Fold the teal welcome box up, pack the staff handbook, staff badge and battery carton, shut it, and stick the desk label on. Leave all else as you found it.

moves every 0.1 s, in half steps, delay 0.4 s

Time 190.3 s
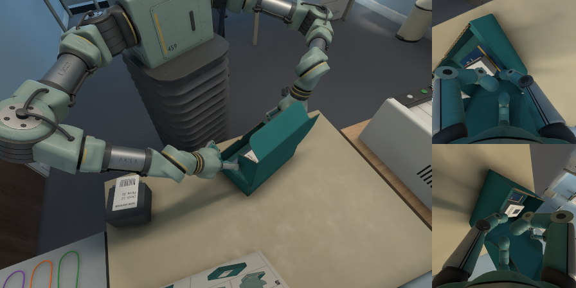C554 R498651340551574543557433547009t500500647i516509608m484509608e412566311 L549653371475594478578533554009t500499645i516491608m484490608e584597452

Rt500493504
Lt500528510
Rt500491506
Rt500490506
Rt500489507
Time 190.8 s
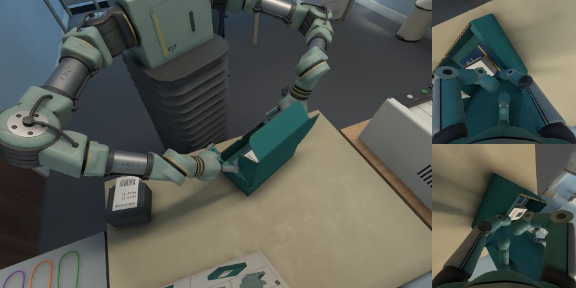C554 R498655340551574543557433548014t500507642i516509608m484509608e411570311 L549653371475594478578533554009t500499646i516491608m484490608e584597452

Rt500488507 Lt500528511
Rt500487508 L503518508
Rt500485508 L503506508t500529511
Rt500484509 L503492508
Rt500483509 L503478509
Rt500482509 L512466517495504504500t500527508
L531458534475518519500t500523506
Rt500481509 L553456550453532535500t500516504
Rt500480510 L574452557433546540500t500487496
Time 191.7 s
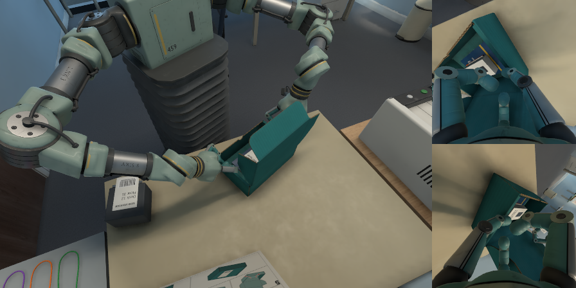C554 R498655340551574543557433547014t500507643i516509608m484509608e411570311 L549652371475594478578533554012t500504650i516491608m484490608e585596451

Rt500479510 L592456553427550533500t500477493
Rt500478510 L601458535432548523500
Rt500478510 L603464509444540515500t500487495
Rt500477510 L598468477465526508500t500493496
Rt500476510 L586474449
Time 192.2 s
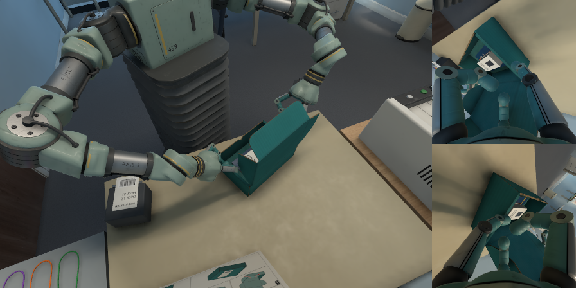C554 R498654340551574543557433548013t500505644i516509608m484509608e411569311 L556644378455582464577556530021t500519654i516491608m484491608e587598466

L570480427t500498499
Rt500475510 L549482416
L506486420
Rt500474510 L470488432499500498500
R499514503t500473510 L462492456
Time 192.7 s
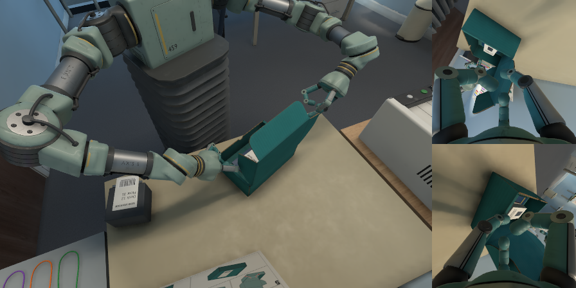C554 R498654340551574543557433548012t500504645i516509608m484509608e411569311 L575637376440564453574567495009t500501647i516491608m484491608e585602472

Rt500472510 L473494477
Rt500471510
Rt500471511
Rt500471511
Rt500470511
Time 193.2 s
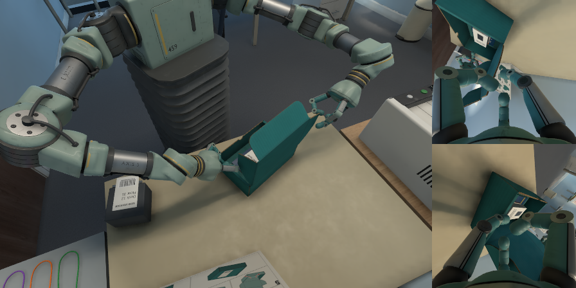C554 R498654340552574543557433548012t500504645i516509608m484509608e411569311 L575635363440564453575566495009t500500647i516491608m484491608e584601456

hold
Rt500469511
L499500496
Rt500468511
hold
Rt500468512
Rt500467512
hold
Rt500466511
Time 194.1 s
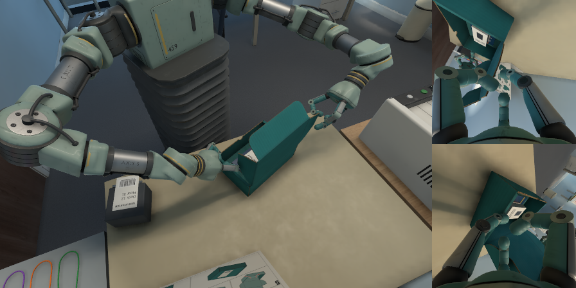C554 R498654341552574543557433548011t500502645i516509608m484509608e411569311 L574635362440564453575566495009t500500647i516491608m484491608e584601455

L489498510
L471498527
Rt500466511 L456500545498498501500
Rt500465511 L447504554494498502500
L442512554486494503500
L439520550474488505500e488540606
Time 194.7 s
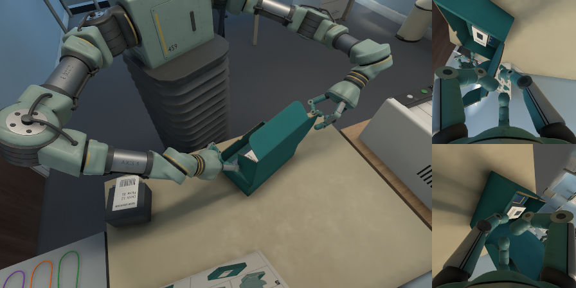C554 R498653340552574543557433548010t500502646i516509608m484509608e411569311 L574635362440564453575566495009t500500647i516491608m484491608e584601455

Rt500466510 L436524541462474500500e475550625
L434522529451460493500t500499499
Rt500467510 L435516514449450486500
L441502495453452480500e455558585
Rt500468511 L446492478459456480500e448574545
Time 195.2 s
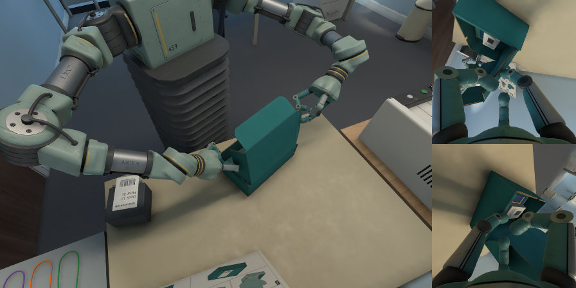C554 R499653341552574543557433548010t500501646i516509608m484509608e411569311 L564637372441559445574566493009t500500647i516491608m484491608e584605470

L452488464467460477500e433602508
Rt500469510 L457490447473460476500e417624473
Rt500468510 L465494436478460474500e403634444
L479496425483460474500
Rt500469511 L490498421487462475500
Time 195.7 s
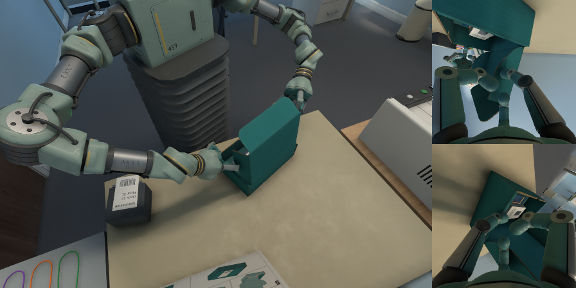C554 R499653341552574543557433548010t500501646i516509608m484509608e411569311 L554639372468543416583556497009t500501647i516491608m484491608e577616491

L502498419490464476500t500499500
Rt500468511 L509498427491468480500
L510500448
L507500470
Lt500501501
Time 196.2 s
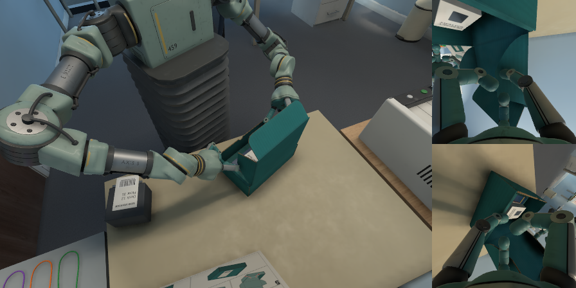C554 R499653341552574543557433548010t500501645i516509608m484509608e411569311 L549638361494535407590543510009t500500646i516491608m484491608e560639482

L498500505500500500500t500502501
L488500534501510508500
Rt500467511 L481500563503522516500e539468571
L489498584511536526500t500502501e585424595
L503498588516546535500t500502501e620378597
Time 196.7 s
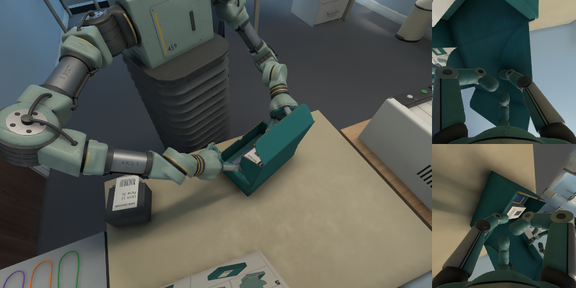C554 R498653340552574543557433548010t500501646i516509608m484509608e411569311 L551638352509531405591536521010t500498646i516491608m484491608e550647472

L523494573522550535500t500502501e637348572
L540494554528546533500e623348538
L548490536531542528500t500499500
L550486529532540525500
L540468541537530528500e546426486
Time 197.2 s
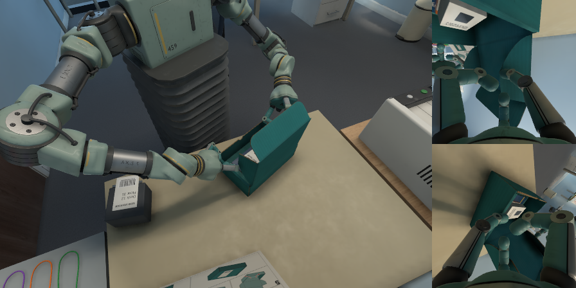C554 R498653340552574543557433548010t500501646i516509608m484509608e411569311 L548638364487536407588547506009t500500647i516491608m484491608e559639484

L528446562545516531500e539422504
L514416561555502532500e544408493
L504390537565492529500
Rt500467511 L495374504569488523500
L488366479569484517500
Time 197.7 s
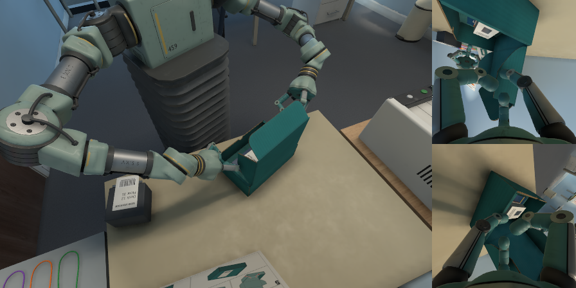C554 R499653341552574543557433548010t500501646i516509608m484509608e411569311 L555637372459547422579561496009t500500647i516491608m484491608e578615487

L481370456562484508500
L474378437553484501500
L466396419543488496500
L456416403536490494500
Rt500466511 L444442397525492493500
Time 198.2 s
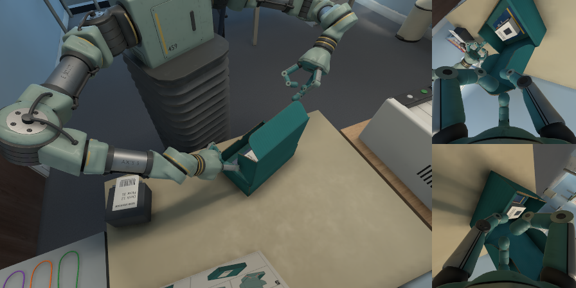C554 R499653341552574543557433548010t500501646i516509608m484509608e411569311 L556618379450566444566571525009t500500647i516491608m484490608e587596480

L428468394516496492500
L418486395508498493500
L410496398504500494500
L405498401
Rt500467511 L404500406
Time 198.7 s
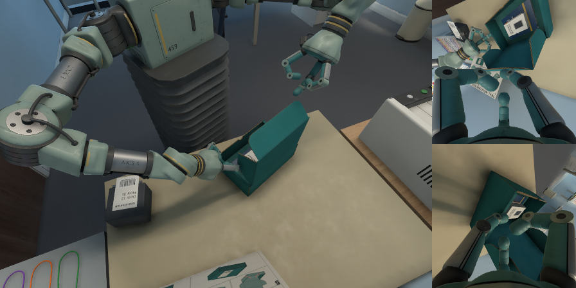C554 R499653341552574543557433548010t500501646i516509608m484509608e411569311 L550599364455581462563559551009t500500647i516491608m484490608e588575452

L422500427
Rt500467510 L451498455
hold
hold
Rt500468510
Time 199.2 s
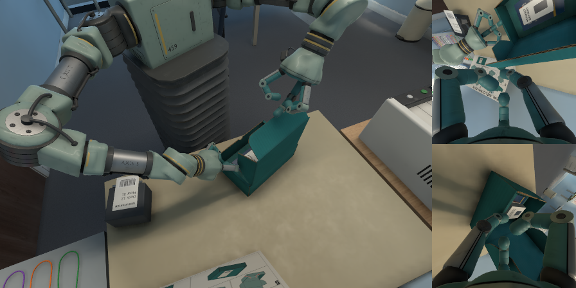C554 R498653340552574543557433547010t500501646i516509608m484509608e411569311 L533598344458584466564554554009t500500647i516491608m484490608e579570428

Rt500469511
hold
Rt500469511
hold
Rt500468511
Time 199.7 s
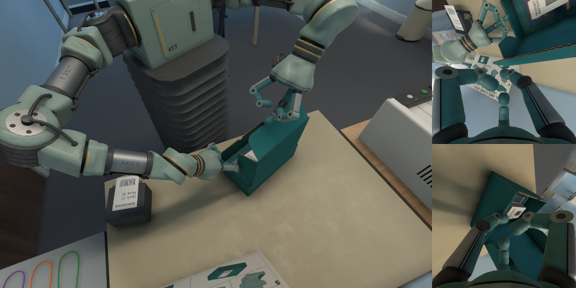C554 R498653340552574543557433548010t500501645i516509608m484509608e411569311 L527598339458584465564555554009t500500647i516491608m484490608e575569422

L503500501
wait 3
L498514488
L496528476
Rt500467511 L492542465
L491546467
L478544493
L467538522
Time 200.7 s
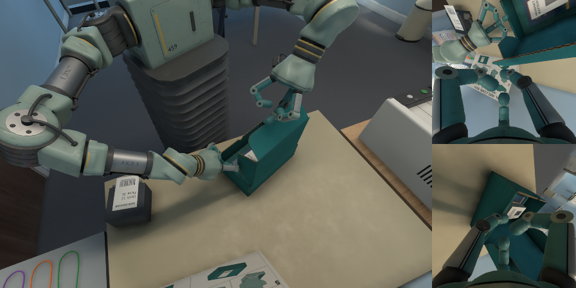C554 R498653340552574543557433548010t500501645i516509608m484509608e411569311 L527598339458584465564555554009t500500647i516491608m484490608e576569422

L455534547503498501500
L451530561505500502500
L448530564506500504500t500501500
L448534564509500508500
Rt500466511 L449538562510500509500
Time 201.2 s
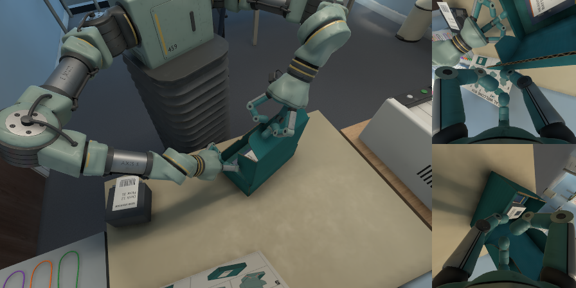C554 R498653340552574543557433547010t500501645i516509608m484509608e411569311 L524607335458584465564555554009t500500647i516491608m484490608e573575419

L452544559511500509500
L455550553512500511500t500502501
L458558550514500510500
Rt500466512 L461562547515500512500t500503501
L464566544515502512500
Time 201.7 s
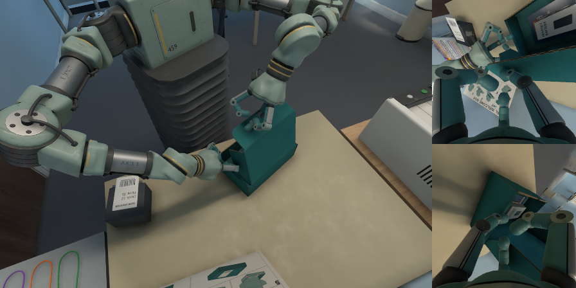C554 R498653340552574543557433548010t500501645i516509608m484509608e411569311 L514613346456584468562554556010t500499646i516491608m484490608e576579423

L467572539515502512500t500503502
Rt500465511 L472574535513500513500t500504502
Rt500464510 L482568523509500508500t500504502
Rt500466510 L495556510503500503500e491550510
L503544497490500491500t500503502
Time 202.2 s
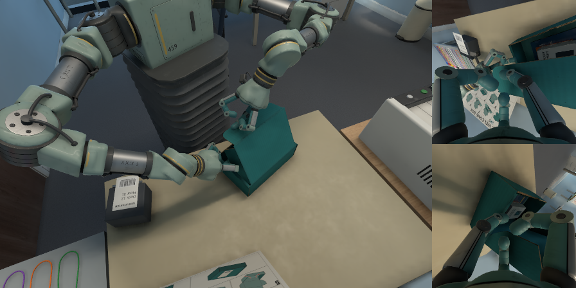C554 R498653340552574543557433548010t500501647i516509608m484509608e411569311 L506624356450583475558554561010t500499645i516491608m484490608e577586426

Rt500467510 L509540490476500481500
L511536488464500468500m497501503
Rt500468510 L511532490457500462500m496501503
L509528490454498459500m495501504
Rt500469510 L508526491452498459500t500500501
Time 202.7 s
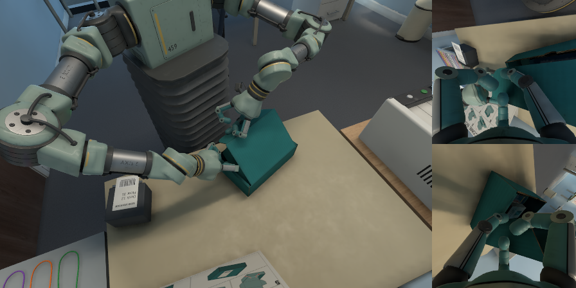C554 R498653340552574543557433548010t500501647i516509608m484509608e411569311 L502636361446582479557553563008t500501647i516491608m486490606e576596429

L506526494456498464500m494501505
Rt500470509 L503530497462498469500t500501500m493501505
L500534500471498476500
Rt500469510 L498536501476498481500m495502503
Rt500471510 L498538501485498486500
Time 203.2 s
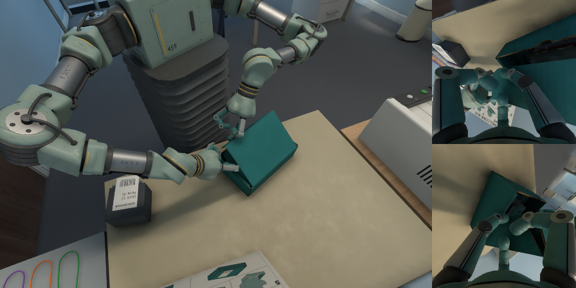C554 R498653340552574543557433548010t500502647i516509608m484509608e411569311 L503642360466583456570554548008t500501647i516491608m486490606e575602432

L500536500490498489500
L502528499t500503502m497502502
hold
Lt500503502
Rt500470511 Lm497502501
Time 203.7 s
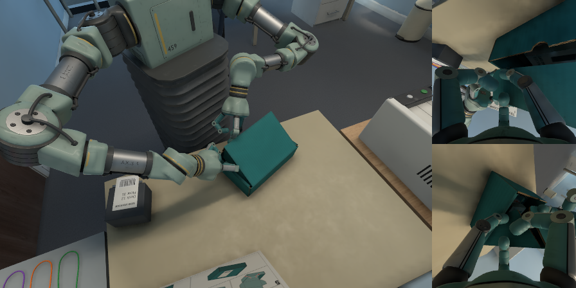C554 R498653340552574543557433548010t500501645i516509608m484509608e411569311 L503647360479577440578550537010t500499646i516491608m483490609e572612435

hold
hold
L508508491497500497500m498503502
Rt500469511 L508512491494500494500
L508514493494500494500t500503501
hold
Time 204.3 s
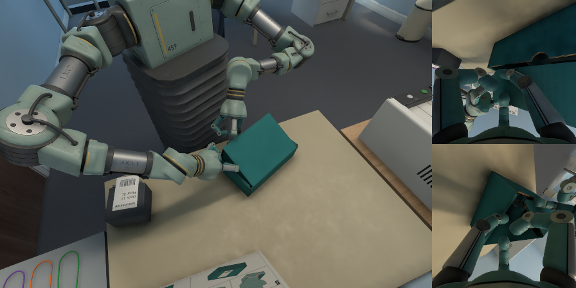C554 R498653340552574543557433548010t500502645i516509608m484509608e411569311 L502651361482575436580549535009t500500647i516491608m483490608e570616436

hold
Rt500469511 Lt500502501
hold
Lt500501501
hold
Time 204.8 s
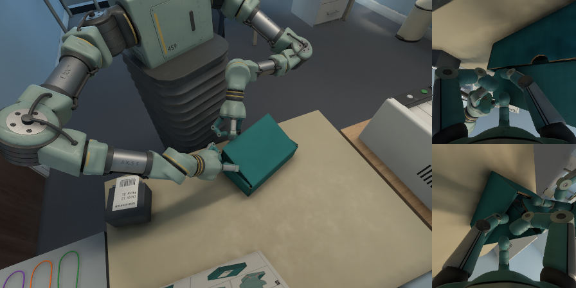C554 R498653340552574543557433548010t500501645i516509608m484509608e411569311 L502652361484573434582548533009t500501647i516491608m484491608e570618438

Rt500469511 L508506493m498502501
L508508493
Rt500468511 L508510493
L506510494506498504500
L503508497515498512500
L501506502524498519500
L499506504529498524500t500501500
L498506505532498525500
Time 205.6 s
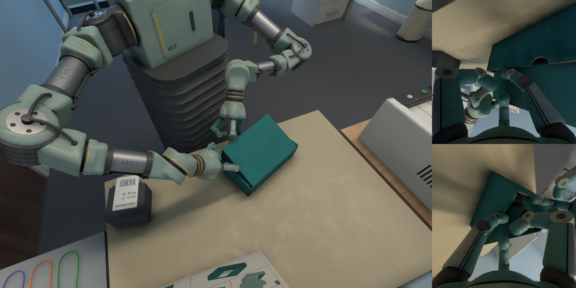C554 R498653340552574543557433548010t500501646i516509608m484509608e411569311 L502653361484573434582547533009t500501647i516491608m484491608e569619438

L498508505532498527500m497502503
L498510505534498526500t500499500e508478491
L498510505534498526500m496502503
L498512505534498526500
L496516506532500527500m495502503
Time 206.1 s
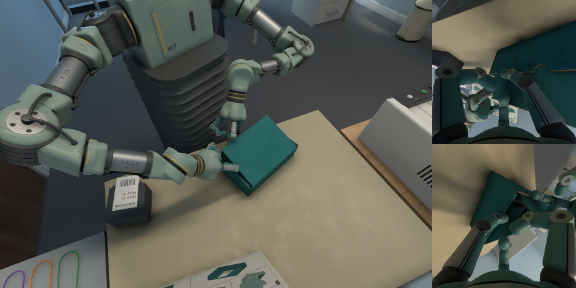C554 R498653340552574543557433548010t500501646i516509608m484509608e411569311 L501654362478578441577551538009t500501647i516491608m485490608e571616437

L497516503527500523500m494502503
Rt500469510
L505504496509498508500m494501503
L507502496
hold
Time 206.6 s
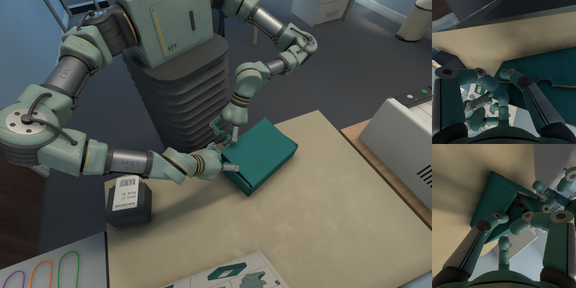C554 R498653340552574543557433548010t500501646i516509608m484509608e411569311 L498656365463584460568554550008t500500647i516491608m486491608e572613436

L507500496503498501500m494500503
L508500493
L513498487505498502500m493500503
L519500481
L520508478503500501500
R497516503 L515518482497500499500
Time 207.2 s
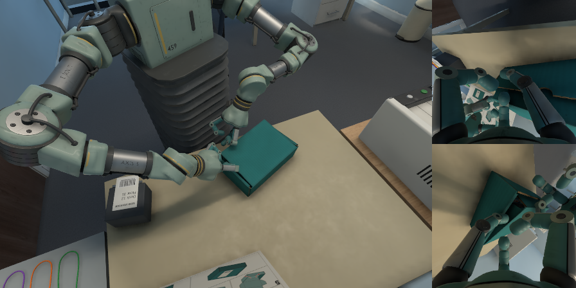C554 R498653340552574543557433548010t500501645i516509608m484509608e411569311 L497658366458584465564555554008t500500647i516491608m484491608e572612436

R496504501 L508526491
R496490501 L504530494m498500502
R496476501t500469511 L503524497m499500502
R496470499 L501514497m499499501
R494476500t500475507 Lm500500501
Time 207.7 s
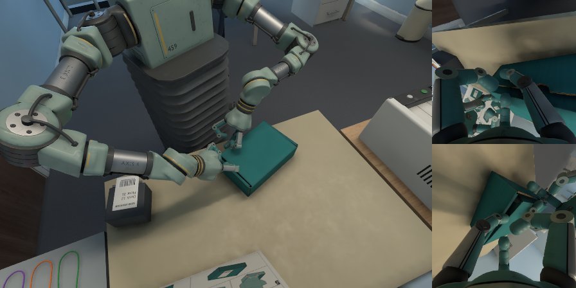C554 R498653340552574543557433547010t500501645i516509608m484509608e411569311 L500659364458584466564554554011t500500647i516491608m479491609e572612435

Rt500480505
Rt500484503
Rt500509498 Lm500501502
R501496502t500523494 Lm500501502
Rt500522494 Lm501501502
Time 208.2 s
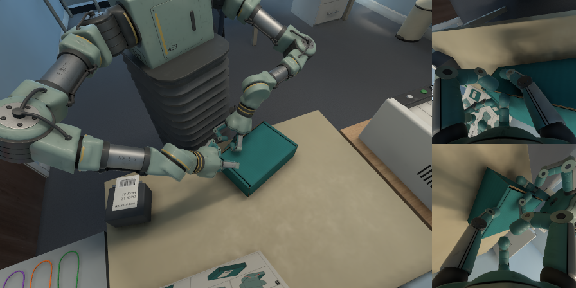C554 R498649340551574543557433548022t500480654i516509608m484509608e410565311 L500663363458584465564555554010t500500647i516491608m481490608e571615436

Rt500516494
Rt500510495
R484480497501504496500 L499484503
R458450489505510490500 L498454505
R425428479514524478500 L511426515m500501502
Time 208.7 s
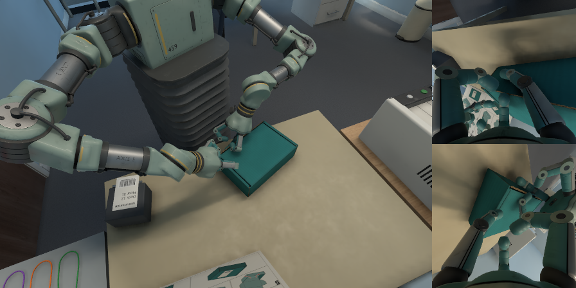C554 R498649340551575543557433548016t500490652i516509608m484509608e410565311 L501663363458584464564555554010t500500647i516491608m483490608e571615437

R396422474524538464500 L541410533m500500499
R378434476529550454500 L573418547
R370446483529552448500 L595432554
R384458489522546452500 L609446552500504500500
R420472496514530468500 L621458545500508500500
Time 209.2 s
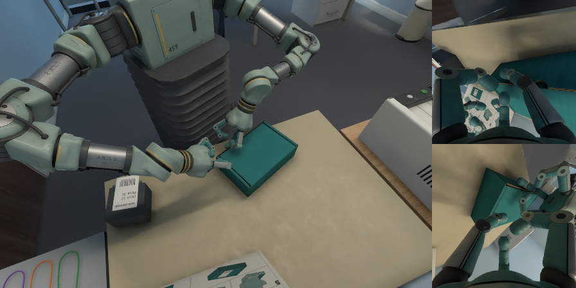C554 R492642338558570542556428541010t500500647i516509608m484509608e400564313 L501656364458584465564555554009t500500647i516491608m483491610e573611435

R459484497507516483500 L632466533498514501500
L639474522498522501500
L642480508496528501500
L641486498495532504500
L625488493493532504500
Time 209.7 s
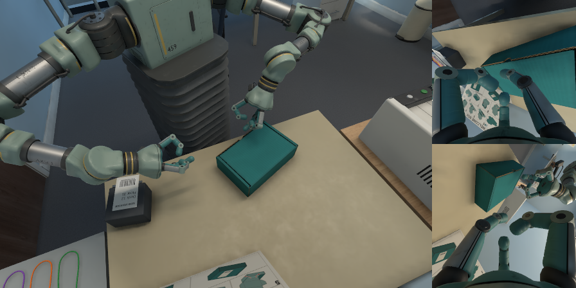C554 R471632334586542529540409514010t500500647i516509608m484509608e360576330 L520644373458584466565554553009t500500647i516491608m483491609e583599450

L583492495
L542494498
hold
hold
hold
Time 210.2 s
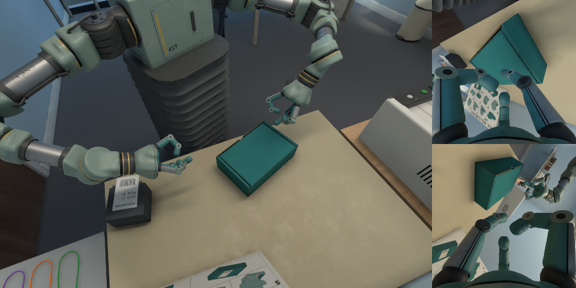C554 R471632334587541529539409512010t500500647i516509608m484509608e358576332 L547641374450582472573557539009t500500647i516491608m483491609e587593460

hold
hold
hold
R499496503 L499498504
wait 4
B499500498
B497500488
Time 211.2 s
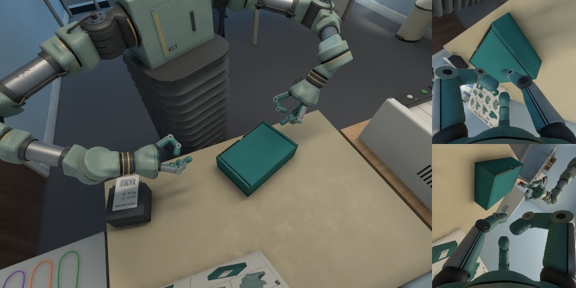C554 R470632334587541529539409512010t500500647i516509608m484509608e358576332 L550641374449582473574558536009t500500647i516491608m483491609e587593460

B493499472
B489499455
B486498441
L495494504499500498500 B484498431
B482498425
R501498502 L500498500 B481499424
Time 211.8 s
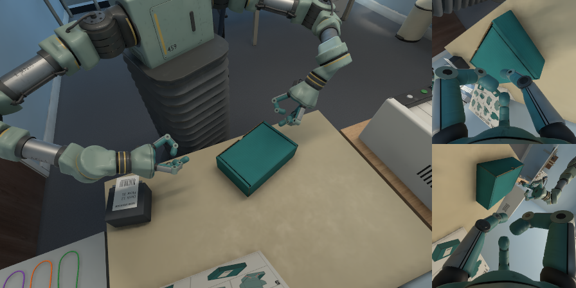C554 R467632334588541526539409511010t500500647i516509608m484509608e353576336 L547641371448582475575558533009t500500647i516491608m483491609e587593457

B482499427
B484499435
B487499446
B491499461
B495499479
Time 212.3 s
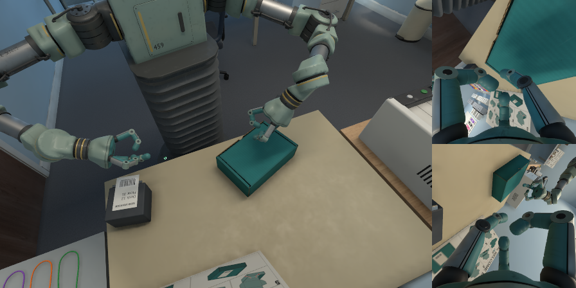C554 R438632338591541507540409503010t500500647i516509608m484509608e325576367 L525641359445582485580557517009t500500647i516491608m483491609e580593431

hold
hold
hold
hold
hold
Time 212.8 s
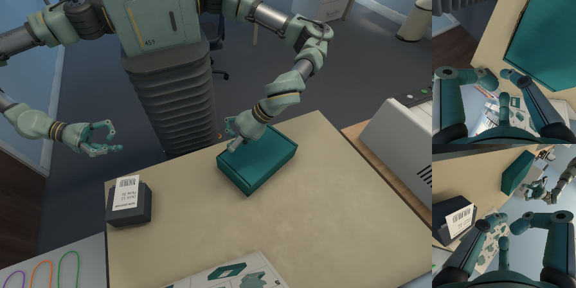C554 R414631348591541490540409495010t500500647i516509608m484509608e310576393 L503641351443582496582557502009t500500647i516491608m483491609e572593414

Rt500499500i500500501m500500501
Rt500486505i504502513m496502513
Rt500460508i520511532m480511532
Rt500440504i542524536m458524536
Rt500438495i548528522m451528522
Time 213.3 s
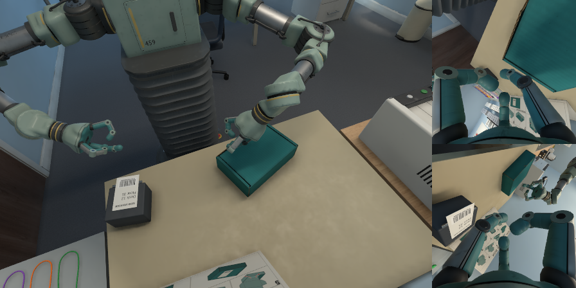C554 R414632348591541490540409495010t500500647i516509608m484509608e310576393 L503641351443582496582557502009t500500647i516491608m483491609e572593414

Rt500458492m466520506
Rt500479494i516510499m484510499
Ri505503499m495503499
Rt500498499
R501498504t500505500i496497500m504498500 L506498504500498500500
